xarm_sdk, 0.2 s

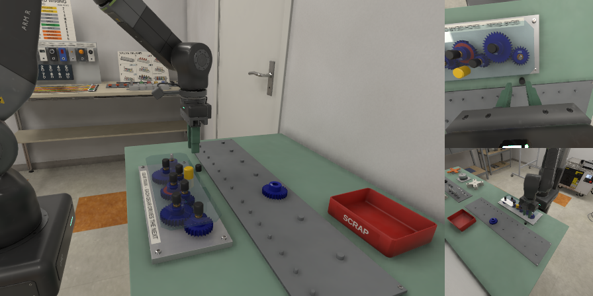R 479 114 68, 0 0 -100, 1 100 0, 29. Base. Camera 310 -550 323, 33 87 -35, 94 -34 3
arm.set_servo_cartesian([479.1, 114.1, 67.6, 179.9, -0.1, 179.2])
arm.set_gripper_position(224)
base.move(0.0, 0.0, 0.0)

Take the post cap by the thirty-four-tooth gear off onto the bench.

arm.set_servo_cartesian([445.6, 96.4, 83.2, 180.0, -0.3, 179.2])
base.move(0.1, 0.1, 0.0)
